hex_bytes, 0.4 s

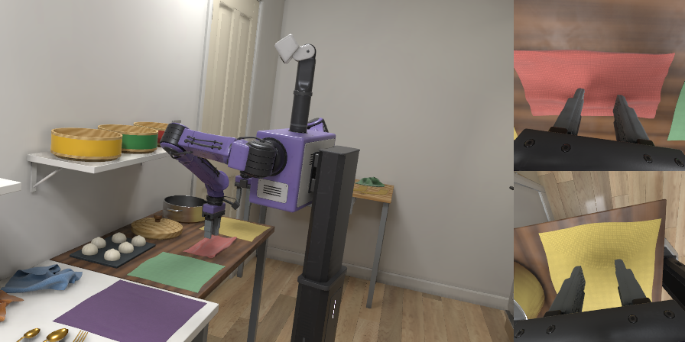R 2 549 2157, 0 100 0, 95 0 -30, 45. L -111 601 1809, 0 100 0, -46 0 -89, 44. Base. Camera 1457, 2 18 98, 99 -11 0

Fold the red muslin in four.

8B680C7CF8008008008618147B08807F4804688890800800800
